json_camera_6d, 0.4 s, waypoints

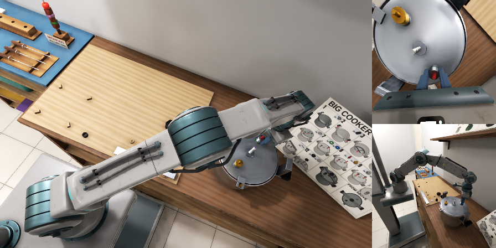R 281 55 764, -12 46 88, -37 -84 39, 24. Base. Camera 1626, 11 -45 -88
{"arm": {"position": [0.281, 0.055, 0.764], "rotation": [-0.920, 0.283, -0.271, -0.374, -0.840, 0.393], "gripper": 0.024}, "base": [0.000, 0.000, 0.000]}

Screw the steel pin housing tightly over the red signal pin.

{"arm": {"position": [0.282, 0.054, 0.765], "rotation": [-0.976, 0.107, -0.188, -0.181, -0.881, 0.437], "gripper": 0.000}, "base": [0.000, 0.000, 0.000]}
